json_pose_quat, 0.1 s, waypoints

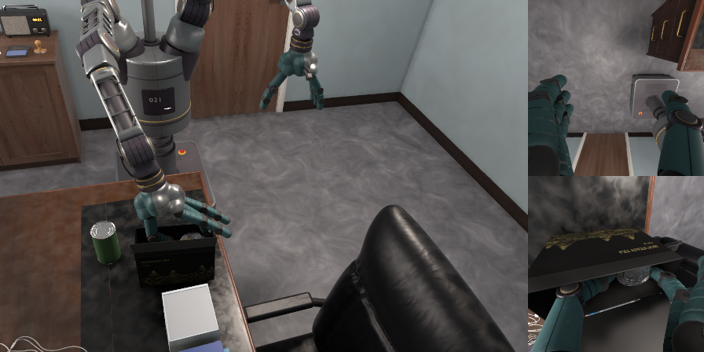R 1037 -43 906, 28 25 -93, 12 95 29, 70, tips 0 -13 230, 37 164 206, 0 85 235, -37 164 206. L 558 499 1095, 0 -1 -100, 0 -100 1, 202, tips 0 120 232, 37 -117 235, 0 -117 235, -37 -117 235. Camera 1884 -137 1975, -69 29 -66, 30 95 10
{"right": {"position": [1.037, -0.043, 0.906], "rotation": [0.132, 0.078, 0.979, 0.138], "gripper": 0.070, "thumb": [0.000, -0.013, 0.230], "index": [0.037, 0.164, 0.206], "middle": [0.000, 0.085, 0.235], "ring": [-0.037, 0.164, 0.206]}, "left": {"position": [0.558, 0.499, 1.095], "rotation": [0.003, 1.000, -0.002, -0.002], "gripper": 0.202, "thumb": [0.000, 0.120, 0.232], "index": [0.037, -0.117, 0.235], "middle": [0.000, -0.117, 0.235], "ring": [-0.037, -0.117, 0.235]}}

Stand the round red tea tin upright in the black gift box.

{"right": {"position": [1.037, -0.044, 0.901], "rotation": [0.134, 0.079, 0.978, 0.139], "gripper": 0.056, "thumb": [0.000, -0.007, 0.227], "middle": [0.000, 0.074, 0.236]}, "left": {"position": [0.558, 0.499, 1.094], "rotation": [0.000, 1.000, 0.000, 0.000], "index": [0.037, -0.117, 0.234], "middle": [0.000, -0.117, 0.234], "ring": [-0.037, -0.117, 0.234]}}
